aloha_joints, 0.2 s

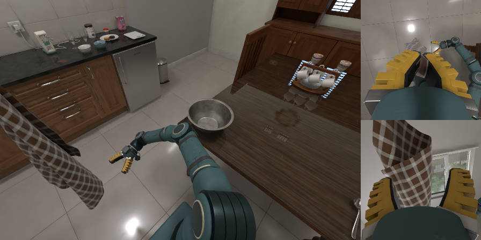R joints 41 95 43 57 1 73 -125, 580 -101 742, -17 97 -18, -99 -17 0, 71. L joints -14 37 29 45 -40 91 -166, 633 50 1358, 36 -10 -93, -26 -97 1, 0. Torso joints 106. Head -45 46. Camera 67 -57 1504, 49 -49 -72, -71 -71 0
[-0.251, 0.641, 0.507, 0.783, -0.697, 1.587, -2.903, 0.00, 0.721, 1.653, 0.744, 0.997, 0.014, 1.274, -2.174, 0.82, 0.106, -0.786, 0.802]

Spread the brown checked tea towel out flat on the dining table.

[-0.251, 0.641, 0.507, 0.782, -0.697, 1.589, -2.903, 0.00, 0.721, 1.653, 0.744, 0.997, 0.014, 1.274, -2.174, 0.81, 0.106, -0.786, 0.802]
